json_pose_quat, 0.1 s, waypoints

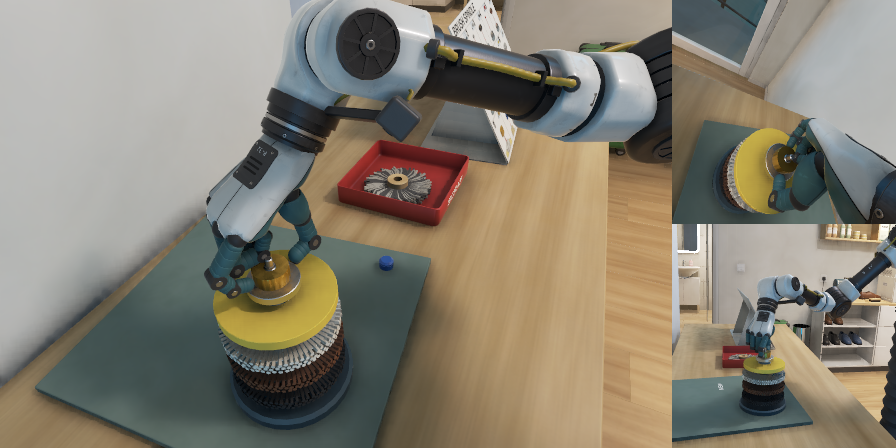R 520 -403 948, 0 -1 -100, 90 44 -1, 27, tips 16 18 107, 16 76 108, 6 44 74, -10 41 65, -21 39 59. Base. Camera 513 -91 1250, -15 -77 -62, -97 24 -6
{"arm": {"position": [0.520, -0.403, 0.948], "rotation": [0.003, 0.529, 0.849, -0.007], "gripper": 0.027, "thumb": [0.016, 0.018, 0.107], "index": [0.016, 0.076, 0.108], "middle": [0.006, 0.044, 0.074], "ring": [-0.010, 0.041, 0.065], "little": [-0.021, 0.039, 0.059]}, "base": [0.000, 0.000, 0.000]}

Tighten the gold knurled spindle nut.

{"arm": {"position": [0.521, -0.401, 0.949], "rotation": [0.001, 0.417, 0.909, -0.003], "index": [0.016, 0.075, 0.108], "middle": [0.006, 0.044, 0.073], "ring": [-0.010, 0.040, 0.065], "little": [-0.022, 0.039, 0.059]}, "base": [0.000, 0.000, -0.001]}
